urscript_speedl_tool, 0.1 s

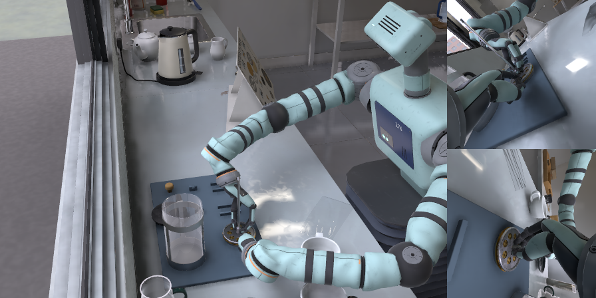R 24 850 996, -22 89 -39, 88 0 -48, 7, tips 13 30 105, 20 49 106, 5 50 106. L 41 879 912, -7 94 33, 37 33 -87, 0, tips 28 -66 79, 24 -92 102, 5 -34 54. Base. Camera 889, -1 52 85, 100 2 0

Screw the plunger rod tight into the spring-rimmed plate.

speedl(in_tool([-0.004, 0.000, 0.001, 0.20, -0.03, 0.36]), a=5) # right
rq_move(255) # right
set_thumb([0.004, -0.042, -0.009]) # right
set_index([0.000, -0.026, 0.002]) # right
set_middle([0.000, 0.000, 0.000]) # right
speedl(in_tool([0.000, 0.000, 0.000, 0.00, 0.00, 0.00]), a=5) # left
rq_move(255) # left
set_thumb([0.000, 0.000, 0.000]) # left
set_index([0.000, 0.000, 0.000]) # left
set_middle([0.000, 0.000, 0.000]) # left
set_base([0.000, 0.000, 0.00])
